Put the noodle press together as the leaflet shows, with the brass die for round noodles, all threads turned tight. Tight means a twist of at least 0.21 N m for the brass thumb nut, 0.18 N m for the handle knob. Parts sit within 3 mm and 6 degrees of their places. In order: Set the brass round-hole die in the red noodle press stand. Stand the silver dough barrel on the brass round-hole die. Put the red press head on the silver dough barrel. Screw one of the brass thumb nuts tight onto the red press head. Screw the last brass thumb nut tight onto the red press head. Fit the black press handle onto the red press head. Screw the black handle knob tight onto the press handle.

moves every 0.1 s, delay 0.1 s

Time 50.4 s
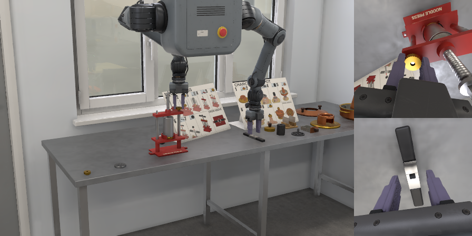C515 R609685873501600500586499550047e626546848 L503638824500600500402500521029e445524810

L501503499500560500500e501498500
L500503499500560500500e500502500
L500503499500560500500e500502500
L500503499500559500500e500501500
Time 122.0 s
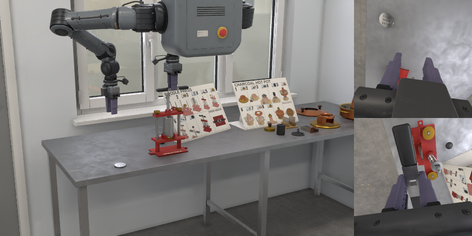C515 R496609805500600500453500588023e534509859 L423634787500600500444500583042e382524740

R488500522
R487502526
R489505523
R493509514
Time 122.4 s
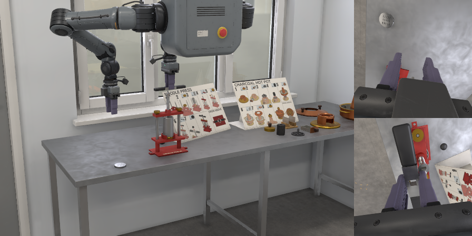C515 R491610814500600500453500588023e538509861 L423634787500600500444500583042e382524740

R497510505
R499507501
hold
hold
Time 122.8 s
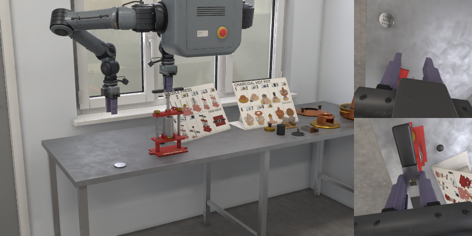C515 R490613817500600500453500588023e538511861 L423634787500600500444500583042e382524740

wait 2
R500500500
R500501500501500501500
R500503500
R500504500500500500500
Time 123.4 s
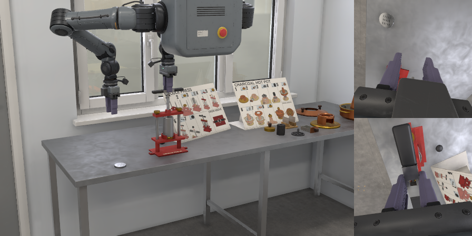C515 R490614817499600501453499588023e537512861 L423634787500600500444500583042e382524740

R500505500
R500505500
R500505500
R500505500
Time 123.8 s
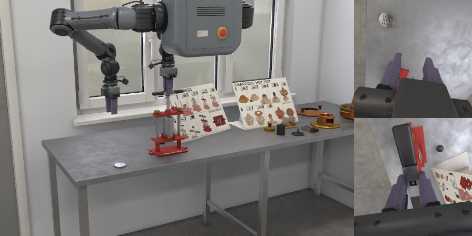C515 R490616817500600500453499588023e537513861 L423634787500600500444500583042e382524740

R500505500
R500505500
R500503500
R500502500
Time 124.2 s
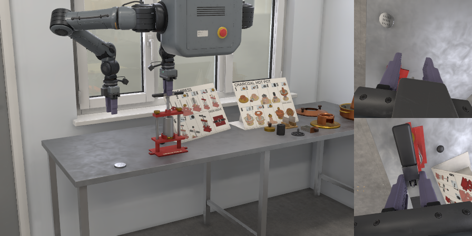C515 R490618817500600500453500588024e537514861 L423634787500600500444500583042e382524740

hold
hold
R500500500
hold
hold
hold
R500500500500500500514
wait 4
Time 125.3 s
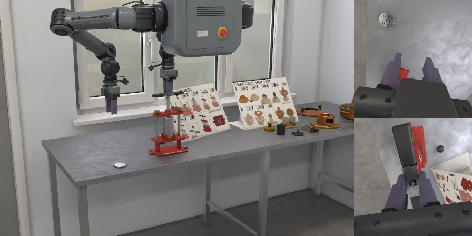C515 R490618817500600500453499588032e537515861 L423634787500600500444500583042e382524740

hold
R500495500
R499483502
R497475510
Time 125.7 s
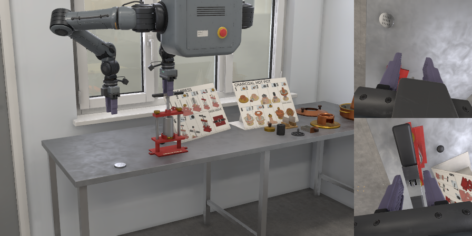C515 R490616817500600500453500588037e538512861 L423634787500600500444500583042e382524740

R491478527
R486489541
R484505546
R486521544500499500518
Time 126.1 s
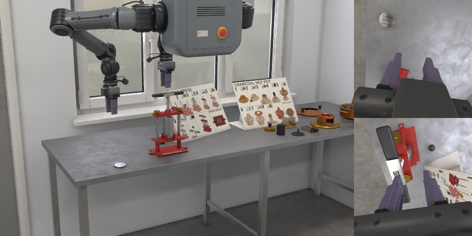C515 R485609830500600500453499588037e543509863 L423634787500600500444500583042e382524740

R489535536
R491543528
R493549519
R496553512
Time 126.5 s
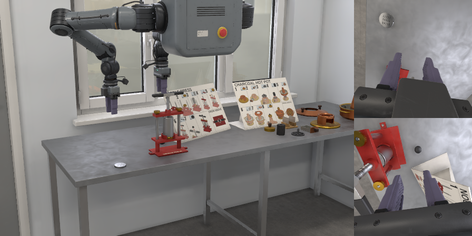C515 R480625845500600500452500588048e540520863 L423634787500600500444500583042e382524740

R498554505e488533493
R499554502e489532491
R499554500500499500500
R500554500e493543487
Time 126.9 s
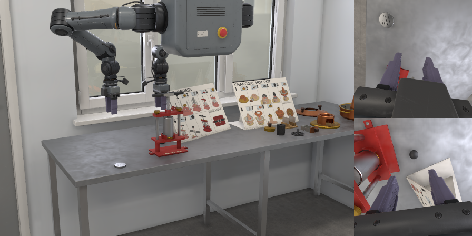C515 R479649847500600500452500588055e535535859 L423634787500600500444500583042e382524740

R500554499e499545486
R501553499e500547483
R500549500e498542480
R500542500e498536479
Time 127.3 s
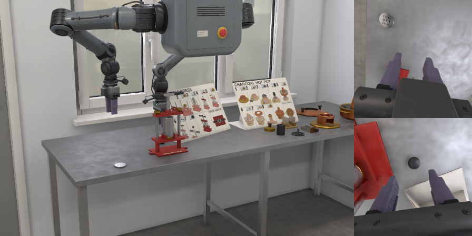C515 R480672847501600500452501588055e534555851 L423634787500600500444500583042e382524740

R500531500e499527482
R500519500e499516488
R500508501
hold
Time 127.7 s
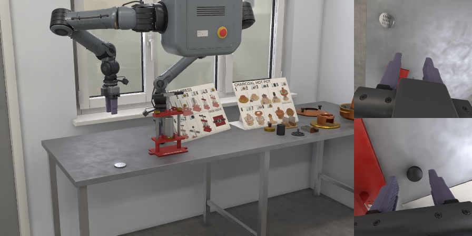C515 R480684847500600500452500587055e533563846 L423634787500600500444500583042e382524740

hold
R501508501
R501516503
R501516501
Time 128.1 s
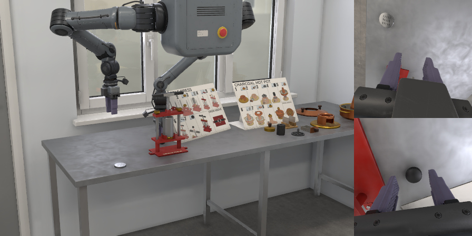C515 R480687848500600500452500588055e532565843 L423634787500600500444500583042e382524740

R500511500
R500506500
hold
hold
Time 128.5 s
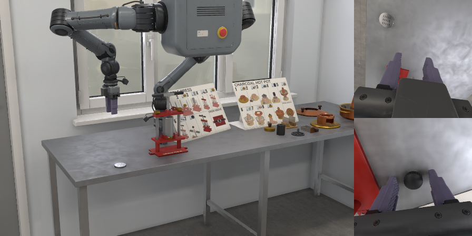C515 R480691848500600500452500587055e531567841 L423634787500600500444500583042e382524740

R500500501501500500464
hold
hold
hold
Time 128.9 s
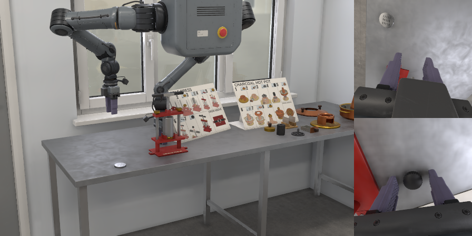C515 R480691848500600501452499587052e531567841 L423634787500600500444500583042e382524740

hold
hold
hold
hold
R500485500500497500500
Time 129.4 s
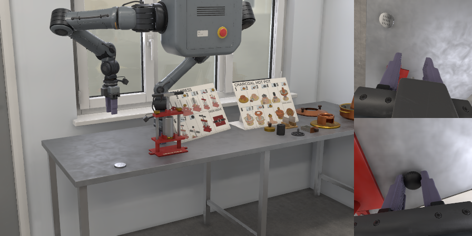C515 R480691848500600501452499587030e531567841 L423634787500600500444500583042e382524740

R500468500500494500500
R500455502500489500500
R501449500499484500500
R501446499499481500500
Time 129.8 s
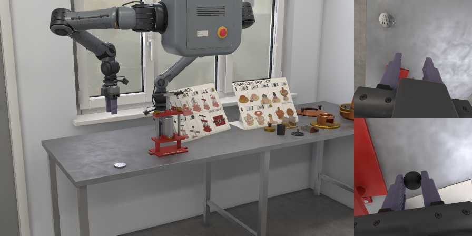C515 R480676848500600501441499581030e535554853 L423634787500600500444500583042e382524740

R501446498499479500500
R501446496500477499500
R502447493500476499500
R503447489499475499500
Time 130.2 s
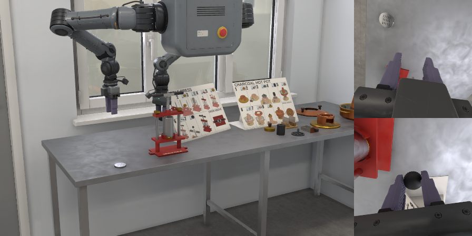C515 R480652847499600501418499557030e538535861 L423634787500600500444500583042e382524740

R505448486499474499500
R506450482500474500500
R507451478500475500500
R508453475500476499500
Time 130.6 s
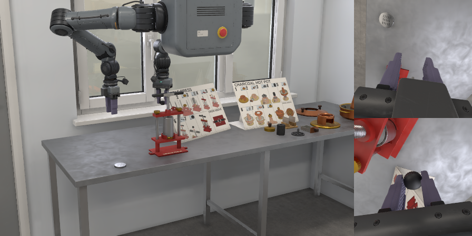C515 R483629840499600501402499521030e541517863 L423634787500600500444500583042e382524740

R508456471499477499500
R509458468499479499500
R510459469500481499500
R509467472500485500500
